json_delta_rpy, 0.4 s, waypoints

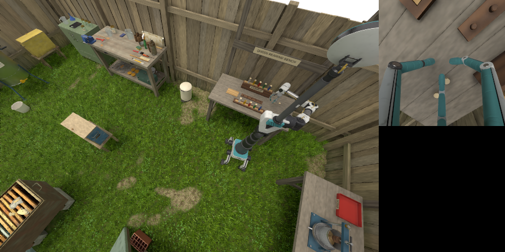R 624 -182 907, -1 0 -100, 100 9 -1, 37, tips 0 -25 200, 22 13 199, -22 13 199. Base. Camera -845 595 2446, 43 13 -89, 30 -95 0

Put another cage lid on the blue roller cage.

{"arm": {"position": {"x": 72.8, "y": -73.7, "z": -56.5}, "rotation": {"roll": -0.3, "pitch": -0.2, "yaw": 5.7}, "thumb": {"thumb_x": 0.0, "thumb_y": 0.6, "thumb_z": -0.1}, "index": {"index_x": -0.3, "index_y": -0.1, "index_z": -0.1}, "middle": {"middle_x": 0.2, "middle_y": -0.3, "middle_z": -0.1}}, "base": {"forward": 0.0, "left": -0.1, "turn_left": 0.0}}
